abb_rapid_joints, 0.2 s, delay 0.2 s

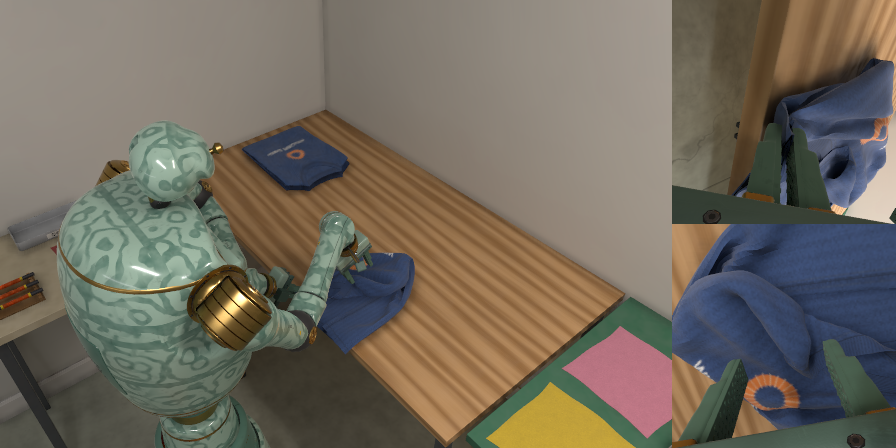R joints 34 -13 -28 80 135 113 83, 531 -11 113, 37 0 -93, -93 0 -37, 60. L joints 54 28 -112 109 21 -100 52, 396 101 28, 76 0 -65, 65 1 76, 6. Torso joints 399. Base. Camera -234 -895 1245, 47 61 -64, 78 -62 -2
T_ROB_R: MoveAbsJ [33.6,-13.0,-28.4,79.6,135.2,113.0,82.5], vmax, fine, tool0;
T_ROB_R: g_MoveTo 60.4;
T_ROB_L: MoveAbsJ [53.5,27.9,-111.7,109.5,20.5,-100.4,52.0], vmax, fine, tool0;
T_ROB_L: g_MoveTo 6.3;
Set_torso [399.1];
Set_base [0.0,0.0,0.0];

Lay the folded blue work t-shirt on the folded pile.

T_ROB_R: MoveAbsJ [35.6,-14.0,-28.3,70.8,140.1,107.0,85.1], vmax, fine, tool0;
T_ROB_L: MoveAbsJ [53.6,27.9,-111.7,109.6,20.7,-100.5,51.9], vmax, fine, tool0;
T_ROB_L: g_MoveTo 6.7;
